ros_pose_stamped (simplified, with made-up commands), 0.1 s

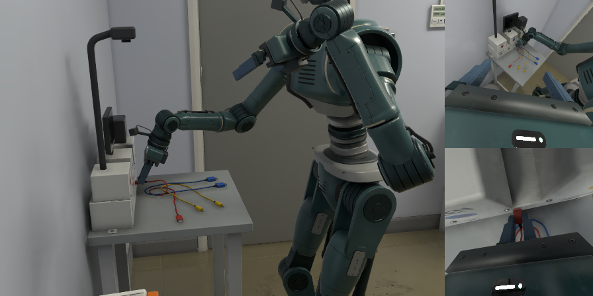R 589 -180 52, 45 -1 -89, -2 -100 0, 16. L 315 280 447, 45 -74 -50, -84 -54 3, 110. Base. Camera 554 1237 576, -15 -94 -29, -99 17 -2
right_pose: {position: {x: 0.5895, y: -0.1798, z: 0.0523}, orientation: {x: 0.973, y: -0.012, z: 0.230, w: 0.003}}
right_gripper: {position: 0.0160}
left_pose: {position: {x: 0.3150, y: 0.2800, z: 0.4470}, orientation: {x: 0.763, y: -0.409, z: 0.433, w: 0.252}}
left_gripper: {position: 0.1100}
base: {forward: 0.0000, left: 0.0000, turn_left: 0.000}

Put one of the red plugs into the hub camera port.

right_pose: {position: {x: 0.5872, y: -0.1792, z: 0.0513}, orientation: {x: 0.971, y: -0.012, z: 0.237, w: 0.002}}
right_gripper: {position: 0.0005}
left_pose: {position: {x: 0.3154, y: 0.2801, z: 0.4466}, orientation: {x: 0.763, y: -0.409, z: 0.433, w: 0.252}}
base: {forward: 0.0003, left: 0.0000, turn_left: 0.000}
